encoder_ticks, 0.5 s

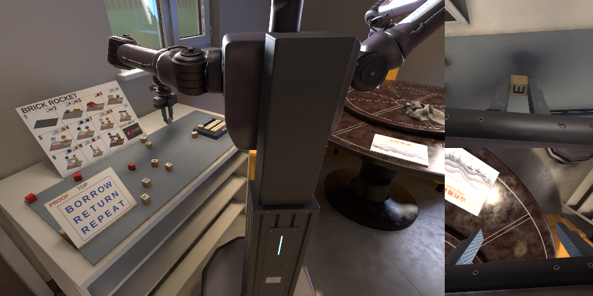R joints -4 130 -4 105 -70 36 112, 398 -466 278, 0 0 -100, 0 100 0, 110. L joints 99 56 -116 76 -73 10 -23, 527 415 85, 0 0 -100, 73 -68 0, 25. Torso joints 686. Base. Camera -552 161 582, 84 -2 -53, -3 -100 -1
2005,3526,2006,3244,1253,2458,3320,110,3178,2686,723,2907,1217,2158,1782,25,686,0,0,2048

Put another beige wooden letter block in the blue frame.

2007,3527,2006,3244,1252,2459,3319,110,3191,2602,716,3005,1233,2146,1483,0,686,0,0,2048
